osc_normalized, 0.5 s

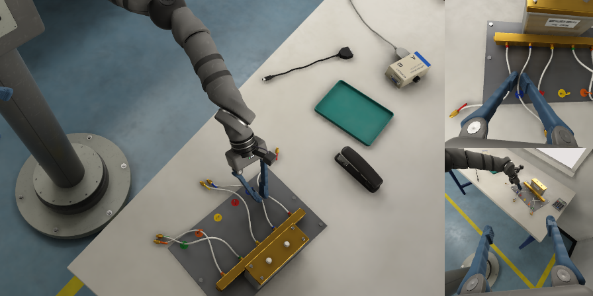R 424 -91 367, 58 54 -61, 80 -53 28, 124. L 833 297 34, 56 -10 -83, -18 -98 0, 5. Camera 1066 -107 1133, -33 34 -88, 69 73 3

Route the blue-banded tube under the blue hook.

[0.001, -0.003, -0.001, 0.000, 0.000, 0.000, -1.00, -0.054, -0.226, 0.248, 0.248, 0.102, -0.269, 0.58]
